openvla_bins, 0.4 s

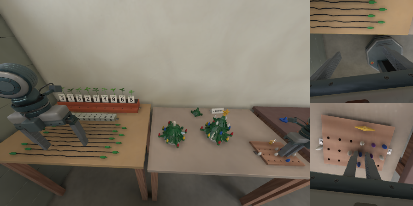R 758 299 606, 0 82 57, 100 2 -3, 22. L -343 157 399, 0 82 57, 99 -7 10, 128. Base. Camera 1372, 0 -82 -58

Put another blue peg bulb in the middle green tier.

128 129 128 128 128 128 43 128 128 128 128 128 128 255 128 128 128
